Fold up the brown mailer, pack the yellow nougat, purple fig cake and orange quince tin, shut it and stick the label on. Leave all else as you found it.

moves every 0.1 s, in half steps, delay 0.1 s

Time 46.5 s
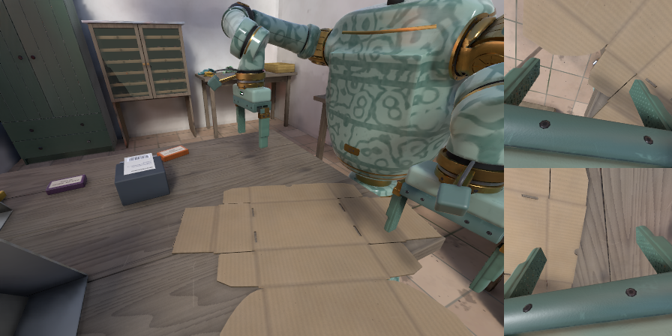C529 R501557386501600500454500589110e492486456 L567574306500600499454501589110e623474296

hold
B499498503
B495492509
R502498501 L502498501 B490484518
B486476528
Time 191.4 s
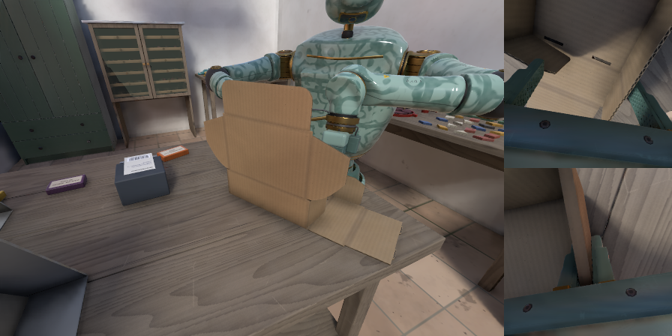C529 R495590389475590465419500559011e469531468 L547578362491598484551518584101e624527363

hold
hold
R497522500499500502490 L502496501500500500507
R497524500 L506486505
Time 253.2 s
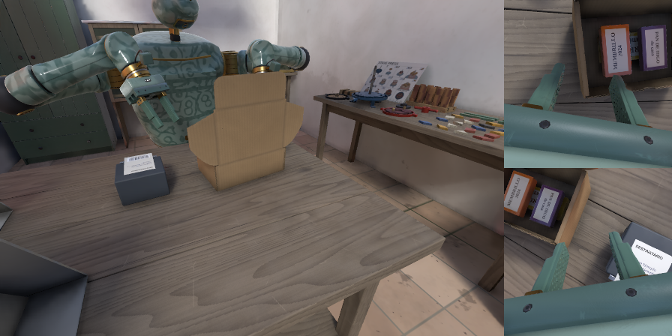C529 R444549398552582476458500409050e350529393 L516557437504588453401497485050e553519526

L558462558478538496500
L536474536488524496500
L513490513
L500500500498502499500
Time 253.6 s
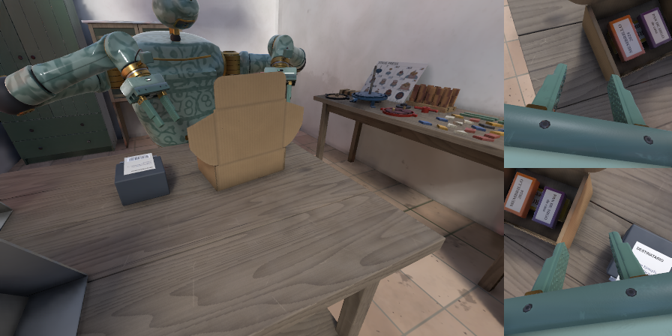C529 R444549399552582476458500409050e350529393 L526550446495582443400500508051e553522544

hold
hold
hold
L500498500
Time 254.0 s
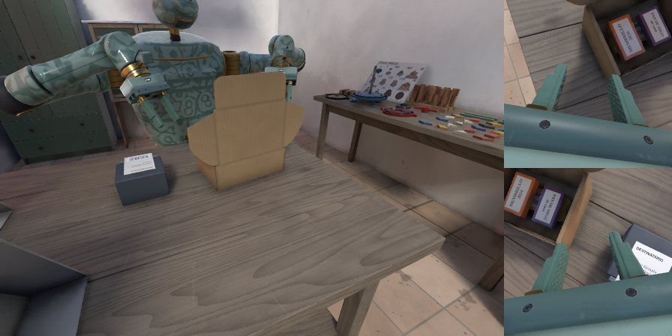C529 R444549398552582476458500409050e350529393 L525551446495582442400500508051e553522544

R511500483498490493500 L512500481495508503500
R532502449495474481500 L535500449482524506500
R546506422494464472500 L554502425471534508500
R551506413492462468500e493564515 L560502417465538508500
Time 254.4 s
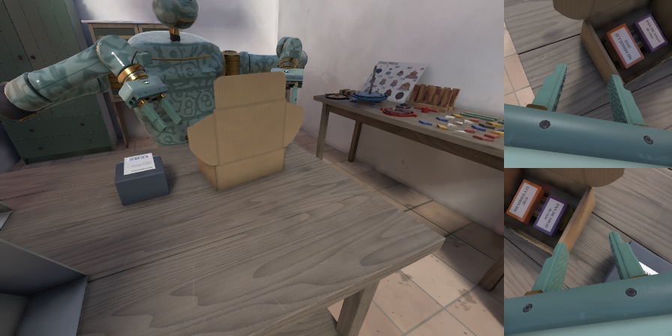C529 R450550389564575483473502404050e348536394 L532551437483575436403498523051e553526542

R556504419491466470500 L554500415469532507500
R564506425493476477500 L540504410478524506500
R575506457497486485500 L507506414486514505500
R584504503498494493500 L460504428
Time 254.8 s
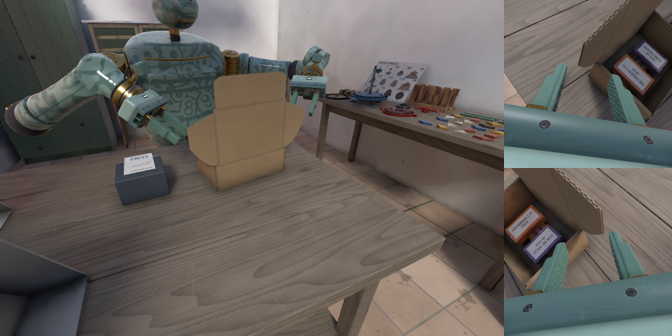C529 R463551374578563494492501400050e356546394 L539552419466563430409498542051e553532528

R569498526 L445498454
R534496519 L465496480
R508498509
L499498502498500499500
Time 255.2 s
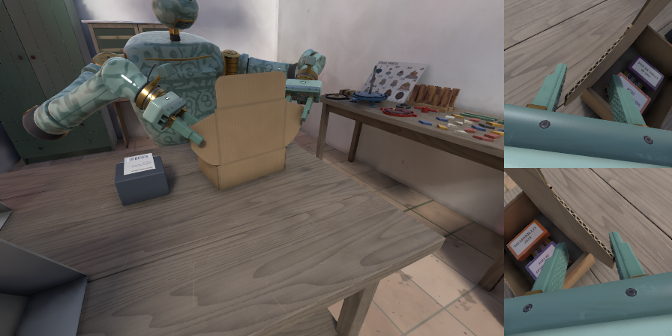C529 R472551377578562494492500400051e364547393 L532552412467562429409499542051e552533522

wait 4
R500498503
hold
hold
R502498501
R503498510498510499478 L492500504500490500478
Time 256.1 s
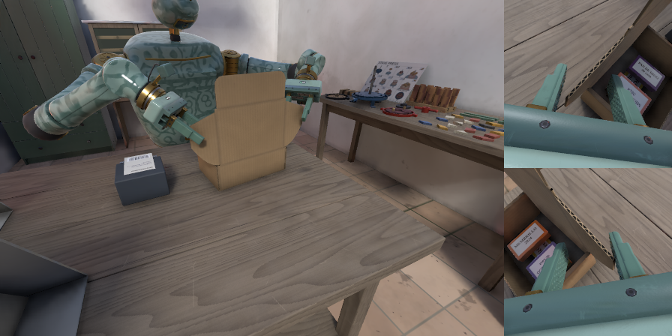C529 R472551378578562494492500400051e364547393 L532552412467562429409499542051e552533522

R503498522498526499500 L481500508500474500500
R505498532500544500476 L470498512501458498472
R510498533500556500500 L467500510501444498500
R512498527498564499497 L469500504500436500500
